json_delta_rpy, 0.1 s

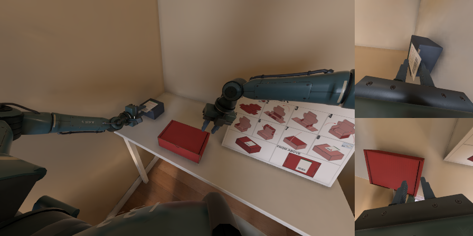R 496 -11 136, 4 23 -97, 17 -96 -22, 35. L 610 375 86, 96 -16 -24, -23 8 -97, 28. Base. Camera 111 23 511, 73 21 -65, 27 -96 0

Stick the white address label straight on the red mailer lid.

{"right": {"position": {"x": 5.5, "y": -9.9, "z": 1.6}, "rotation": {"roll": 0.2, "pitch": 1.4, "yaw": -6.7}, "grip": 0.27}, "left": {"position": {"x": -0.2, "y": 0.3, "z": 0.4}}}
